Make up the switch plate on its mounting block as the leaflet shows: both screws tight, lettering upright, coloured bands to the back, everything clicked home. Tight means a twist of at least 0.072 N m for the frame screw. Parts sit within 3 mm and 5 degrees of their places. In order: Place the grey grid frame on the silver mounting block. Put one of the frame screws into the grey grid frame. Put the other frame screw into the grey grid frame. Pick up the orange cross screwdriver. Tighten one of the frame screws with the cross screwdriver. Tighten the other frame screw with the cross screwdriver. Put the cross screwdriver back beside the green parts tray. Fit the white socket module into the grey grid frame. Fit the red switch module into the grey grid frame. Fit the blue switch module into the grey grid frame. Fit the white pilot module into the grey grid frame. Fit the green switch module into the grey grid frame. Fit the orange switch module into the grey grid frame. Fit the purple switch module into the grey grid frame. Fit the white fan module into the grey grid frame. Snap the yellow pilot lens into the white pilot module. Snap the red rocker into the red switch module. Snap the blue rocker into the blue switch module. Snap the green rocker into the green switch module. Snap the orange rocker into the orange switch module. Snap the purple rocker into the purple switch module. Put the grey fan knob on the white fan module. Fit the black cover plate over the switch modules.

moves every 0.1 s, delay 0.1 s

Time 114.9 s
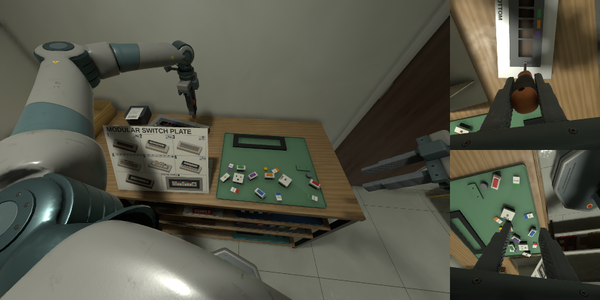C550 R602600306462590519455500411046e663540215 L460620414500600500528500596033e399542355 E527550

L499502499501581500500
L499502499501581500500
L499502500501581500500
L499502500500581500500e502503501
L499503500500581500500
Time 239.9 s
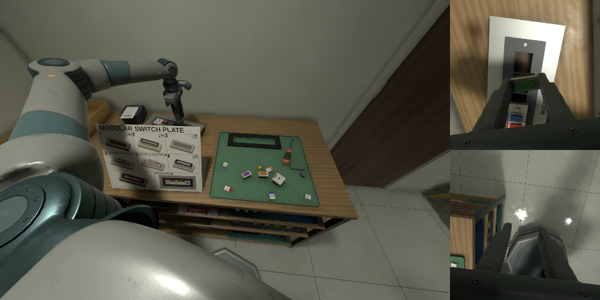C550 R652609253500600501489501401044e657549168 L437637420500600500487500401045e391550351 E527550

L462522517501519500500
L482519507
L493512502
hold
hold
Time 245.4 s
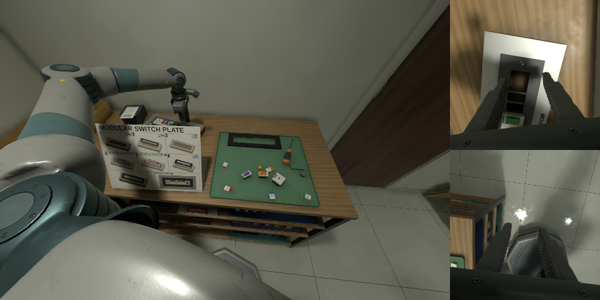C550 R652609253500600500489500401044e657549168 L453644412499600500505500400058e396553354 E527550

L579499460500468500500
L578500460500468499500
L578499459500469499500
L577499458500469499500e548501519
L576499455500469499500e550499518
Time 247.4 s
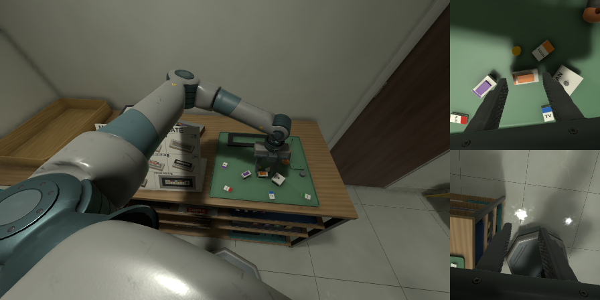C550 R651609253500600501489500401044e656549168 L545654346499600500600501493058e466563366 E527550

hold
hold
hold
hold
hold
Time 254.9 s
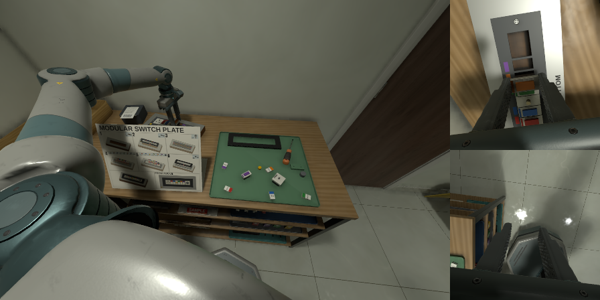C550 R652609253500600501489500401044e657549168 L431647423500600500466500406045e392556351 E527550

L500503499
hold
hold
hold
L499500499
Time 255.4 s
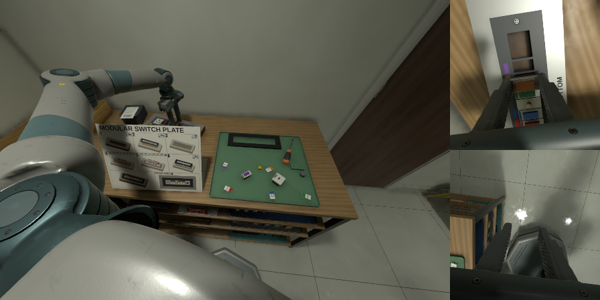C550 R652609253500600501489500401044e657549167 L431648423500600500466500406045e392556351 E527550

L499501499501500500500
L499503499
L499505499
L500507499
L500509499
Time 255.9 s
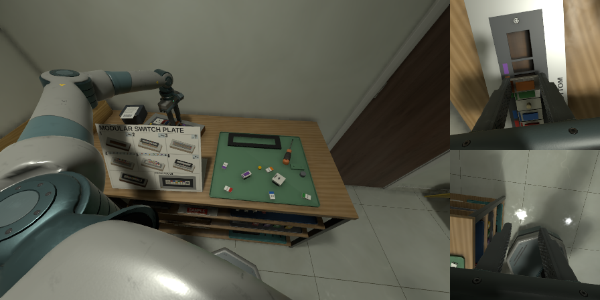C550 R652609253500600501489500401044e657549168 L430650423500600501466501406045e392557351 E527550

L500510499
L500511499
L500513498
L500517498
L500519498
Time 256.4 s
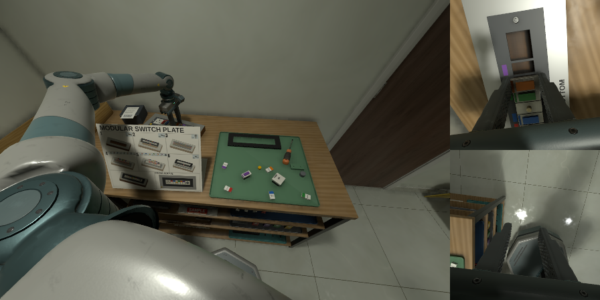C550 R652609253500600501489501401044e657549168 L430652424500600501466501406045e392558352 E527550

L500518499
L499518498
L499516498
L499509498
L499499498
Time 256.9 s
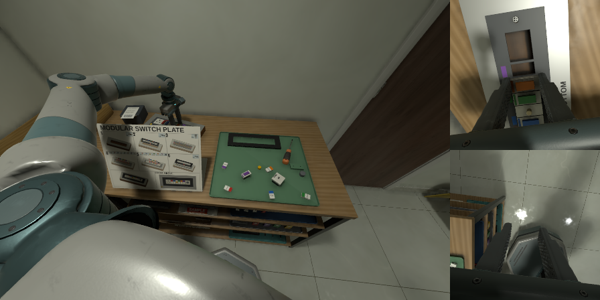C550 R652610253499600501489501401044e657549169 L430654425500600501466501406045e393559353 E527550

L499497498
hold
hold
hold
hold
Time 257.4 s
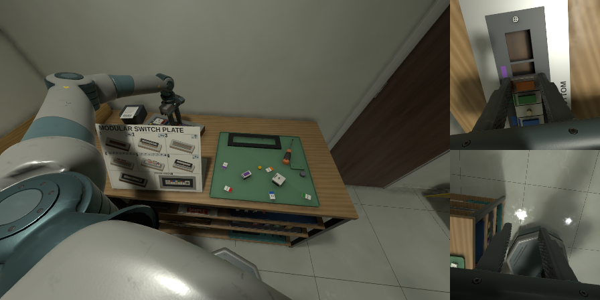C550 R652609253500600500489500401044e657549167 L430654423500600501466501406045e392559351 E527550

L500497499500501500510
hold
hold
hold
L500494499e503495503
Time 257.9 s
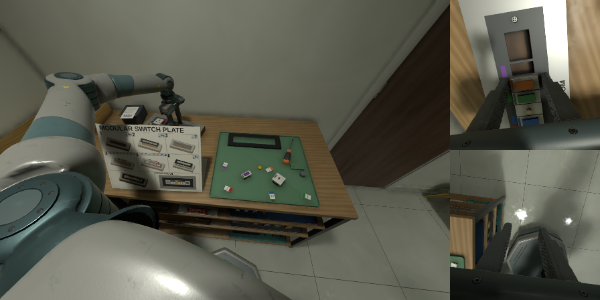C550 R652609253500600501489501401044e657549168 L430653423500600501466501406055e392559351 E527550

L500484499500499500500
L509472495500492500500
L523464487500482500500
L542466478500471500500
L558475470500463500500
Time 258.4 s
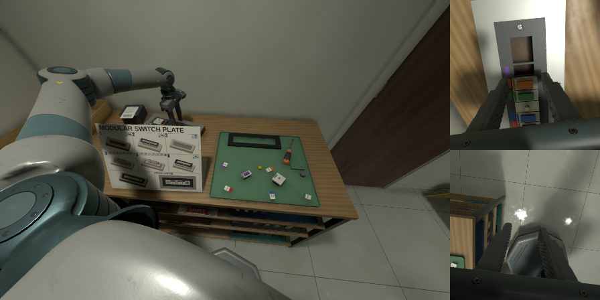C550 R652609253500600500489500401044e657549167 L434645421500600501475501403055e392555351 E527550

L569486464500458500503
L575493462500456499500e524495515
L577497460499455499500e530496517
L577499460499454499500e535496519
L577499460500454499500
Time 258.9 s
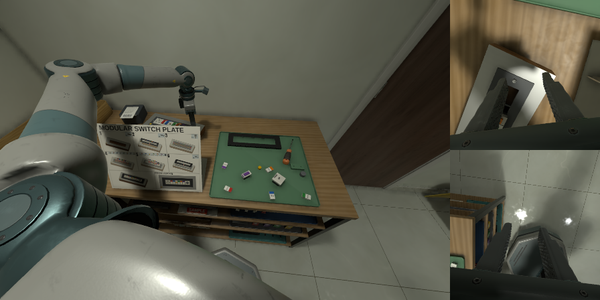C550 R652609253500600500489500401044e657549168 L461641408499600501530501405058e397552354 E527550

L576499459500454500500
L575499456500454500500
L573499453500454500500
L569500447500454499500e546500516
L564499442500454499500
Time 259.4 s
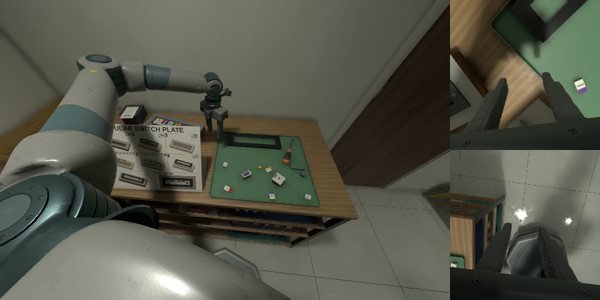C550 R652609253500600500489500401044e656549168 L490640392499600501579501439058e412551362 E527550

L558499437500454499500
L553499432500454499500
L549500428499454499500
L546502426499454499500e546505508
Re501499502 L542511429499454500500e549512506
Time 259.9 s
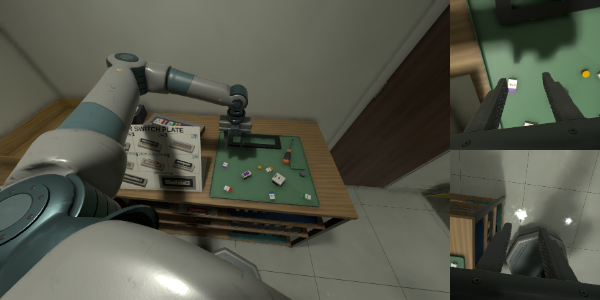C550 R652609253500600500489500401044e656549168 L515640365499600500600501502058e432552367 E527550

L536524435499456500500e549520504
L528533449500462500500
L517537467500472499500
L508530483500482499500
L502519494
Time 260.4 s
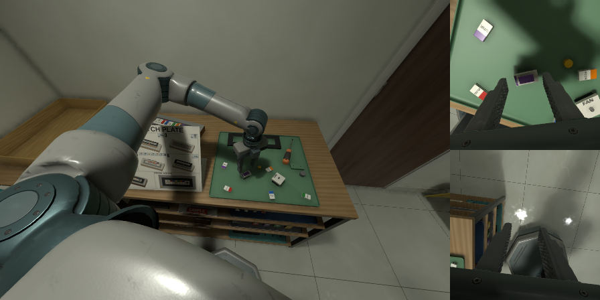C550 R651609253500600501489500401044e656549168 L525650347499600500589501545058e446559368 E527550

hold
hold
L499500499
hold
hold
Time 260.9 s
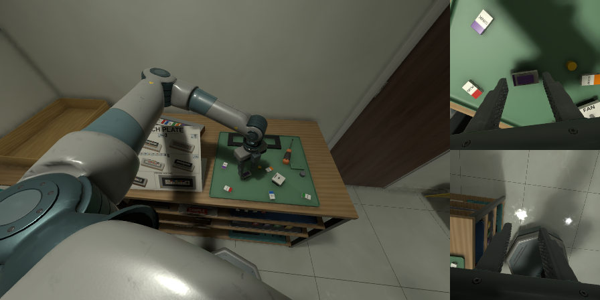C550 R652609253500600501489501401044e656549168 L526654346500600500587500550058e447563368 E527550

L499504500
L499510500
L499515500
L499516500
L499513500
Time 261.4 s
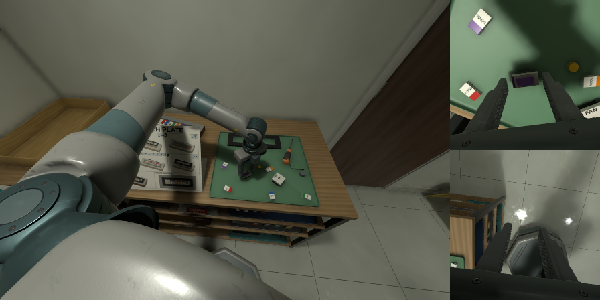C550 R652609253500600501489500401044e656549168 L526658346500600500587500550058e447565367 E527550

L499509500
hold
hold
hold
L499500499500500500460
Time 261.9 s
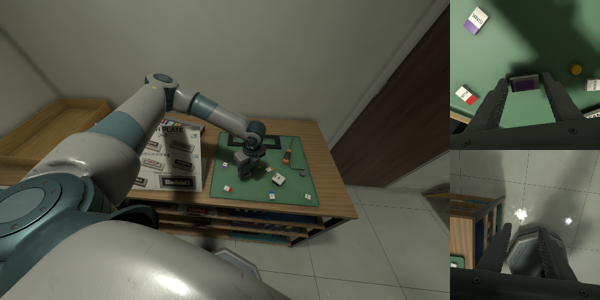C550 R652609253500600501489500401044e656549168 L526660346500600500587500550058e448567367 E527550

L499500499500500500460
L499500499500500500460
L499500499500500500490
L499500499500500500490
L499500499500500500490
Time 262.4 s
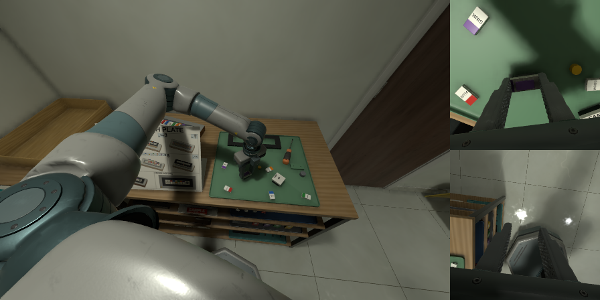C550 R652609253500600501489501401044e656549168 L526660346500600500587500550045e448567367 E527550

hold
hold
hold
hold
L499490499
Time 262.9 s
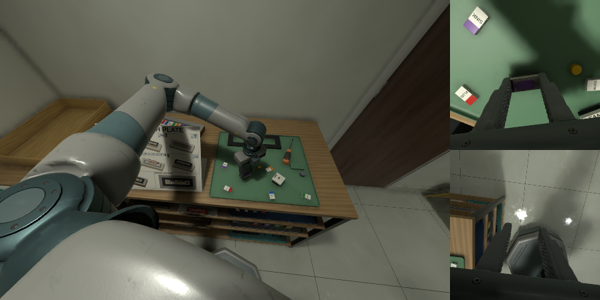C550 R652609253500600501489500401044e656549168 L526660346499600500587500550045e448567367 E527550

L498477500500502500500
L497457504500511500500e495471503
L493443510500521500500e490460503
Re501499502 L484439524500532500500e477455502
L475446539500539500500e466461500
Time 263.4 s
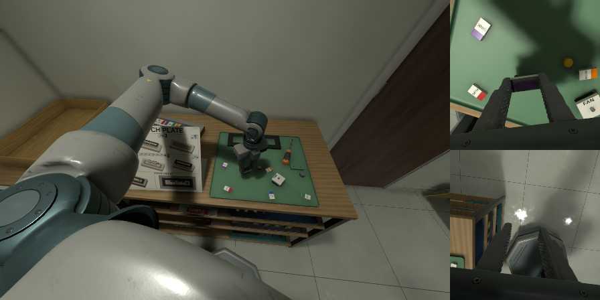C550 R651610253500600500489500401044e656549168 L524647349499600500594500534045e445557368 E527550

L465462554499543500500e456473497
Re501499502 L459476564499545500500e454483495
L454489569500545500500e456492493
L452495570500546500500e458497492
L448498567501546500500e460499491
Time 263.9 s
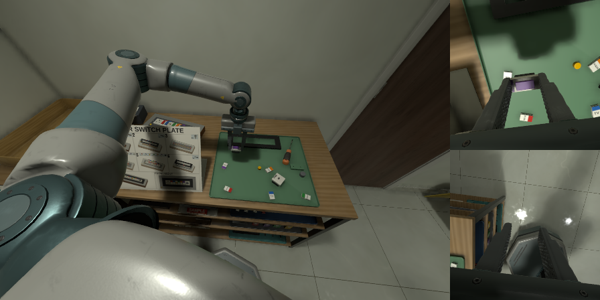C550 R652610253500600501489500401044e656549167 L512636369500600499598500483045e431550367 E527550

L443499564501546500500e461500490
L438499558501546500500e459501488
L433499554501546500500e458499486
L429499548501547500500
L426499544500547500500
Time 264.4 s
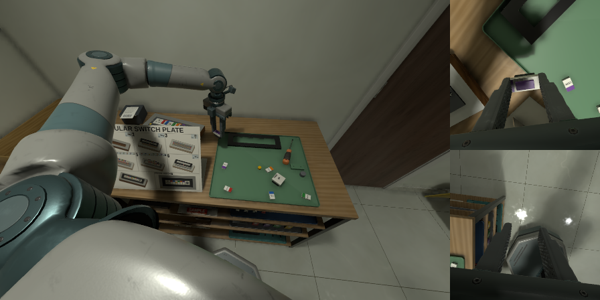C550 R652609253500600501489501401044e656549167 L487635395500600500566500425045e411549361 E527550

L424499541500547500500
L423499539500546500500
L423499538501546500500
L423500537501546500500e472502484
L425501536501545500500e478500487
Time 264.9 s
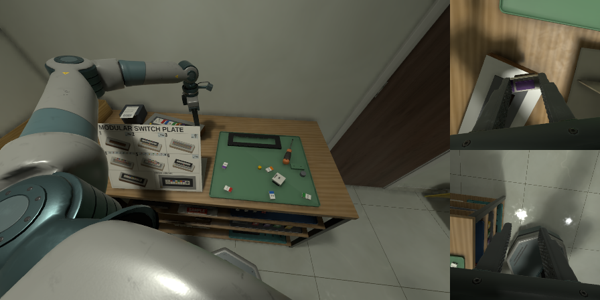C550 R652609253500600501489501401044e657549167 L461635409500600500516500401045e398550355 E527550

L429503534501542500500e484501491
L443507527501534501500e491504493
L459511519501524501500
L477514510501514501500
L489514504
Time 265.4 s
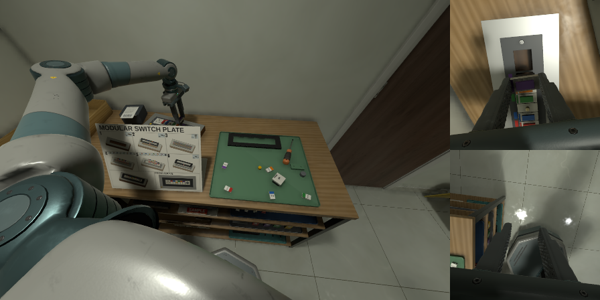C550 R652609253500600501489500401044e657549167 L438638420500600500470500405045e391551351 E527550

L496513501
L499512499500501500500
L500509499
hold
hold
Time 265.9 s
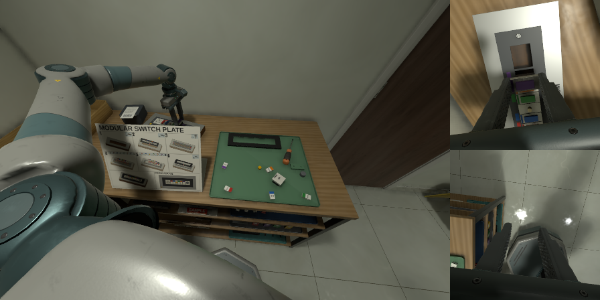C550 R652609253500600500489500401044e657549168 L436643421500600500466500406045e392553351 E527550

hold
hold
L499507499
L499514500
L499514500
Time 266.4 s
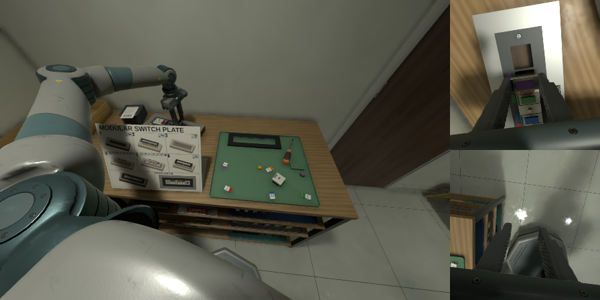C550 R652609253500600501489500401044e657549168 L436644421500600500466500406045e392554351 E527550

L500509500
L500503499500500500500
hold
hold
L500499499
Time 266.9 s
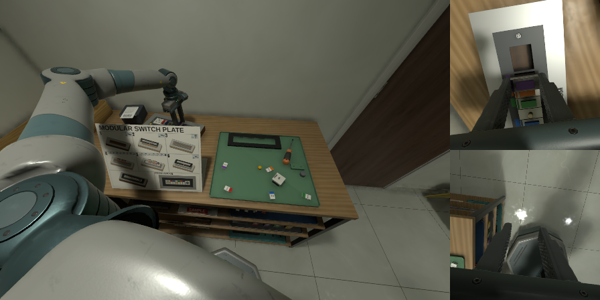C550 R652609253500600501489500401044e657549168 L436648421500600500466500406045e393555352 E527550

hold
hold
L500500499
L500502499
L500504499
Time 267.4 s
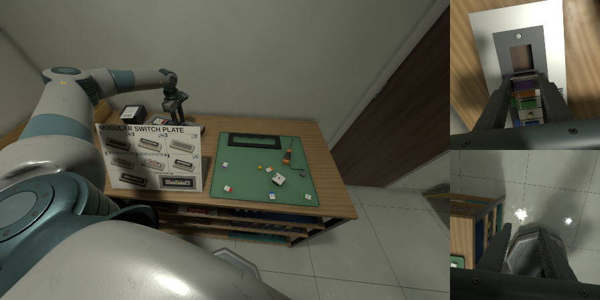C550 R652609253500600500489500401044e657549167 L436648421500600500466500406045e393555352 E527550

L500507499
L500509499
L500510499
L500513499
L499517499
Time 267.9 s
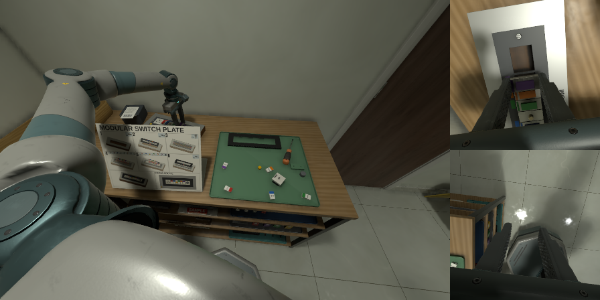C550 R652609253500600501489501401044e657549168 L436650422500600501466501406045e393556353 E527550

L500520500
L500516500
L500517499
L500517499
L500512499
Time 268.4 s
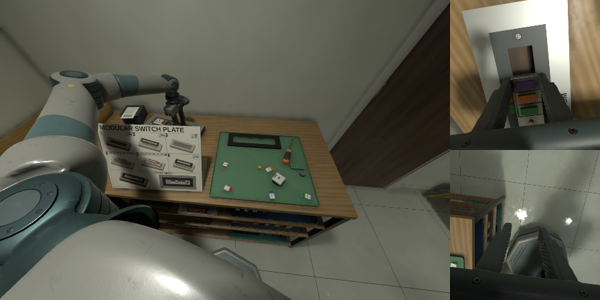C550 R652609253500600501489501401044e657549169 L436654423500600501466500406045e395558354 E527550

L500505499
L500498499
L500497499
hold
hold
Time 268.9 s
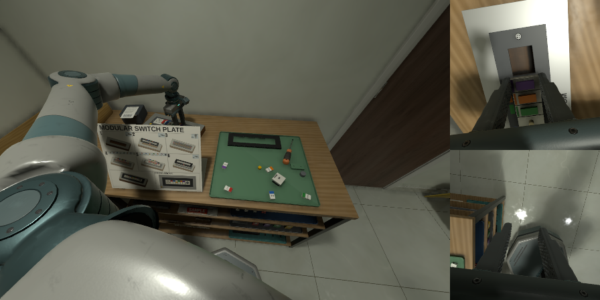C550 R652609253500600500489500401044e657549168 L436653421500600500466500406045e394558352 E527550

hold
hold
hold
L500499499500500500500
hold
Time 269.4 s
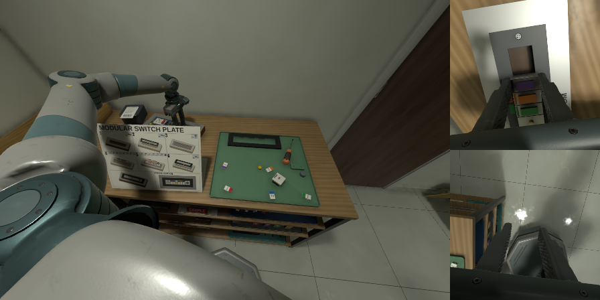C550 R652609253500600500489500401044e657549167 L436653421500600500466500406045e394558352 E527550

hold
hold
hold
hold
hold
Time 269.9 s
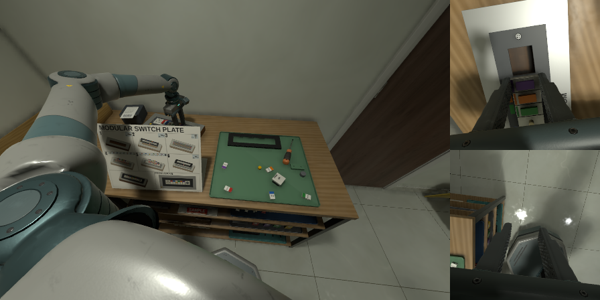C550 R652609253500600500489500401044e657549167 L436654421500600500466500406045e394558352 E527550

hold
L500499499500500500510
hold
hold
L499491499
